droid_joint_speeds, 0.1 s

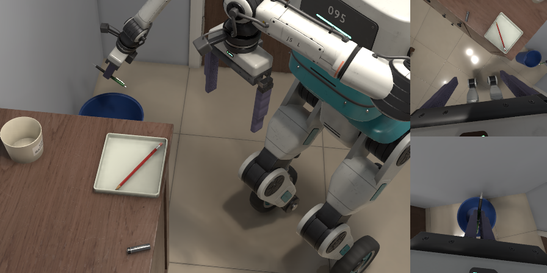R joints 20 63 -77 45 -115 17 -108, 299 -725 493, 20 -39 -90, -89 -46 0, 9. L joints 113 11 -87 80 112 -100 73, 439 3 1039, 0 0 -100, 0 -100 0, 128. Torso joints 289. Camera 1054 583 1928, -44 -47 -76, -76 64 4

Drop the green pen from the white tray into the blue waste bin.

[0.00, 0.00, 0.00, -0.01, 0.02, 0.00, -0.02, 1.00, 0.00, 0.00, 0.00, 0.00, 0.00, 0.00, 0.00, 0.00, 0.000]
